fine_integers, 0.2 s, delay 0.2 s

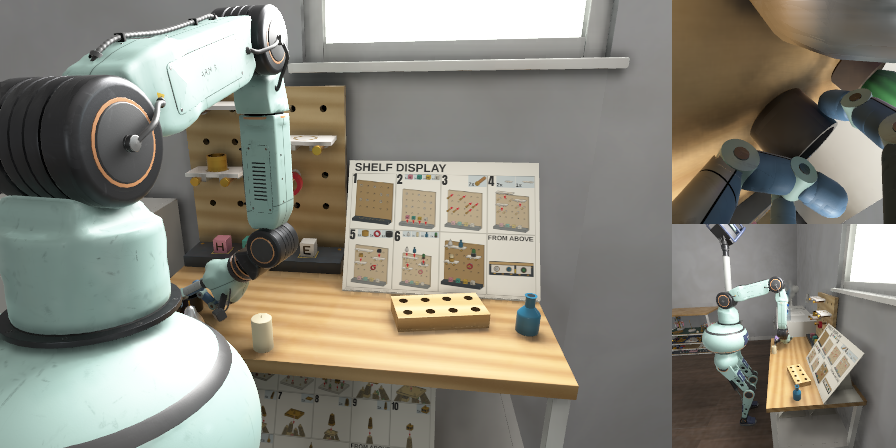R 412 124 17, 18 76 -63, 13 61 78, 49, tips 0 29 102, 31 17 148, -30 16 148. Base. Camera -424 -311 502, 93 15 -33, 15 -99 -2
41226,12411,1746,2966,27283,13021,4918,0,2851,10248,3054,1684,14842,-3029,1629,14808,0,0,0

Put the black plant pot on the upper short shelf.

41435,12195,4467,3141,27308,12981,3323,0,2851,10245,2305,1395,14675,-2249,1286,14644,2,0,0
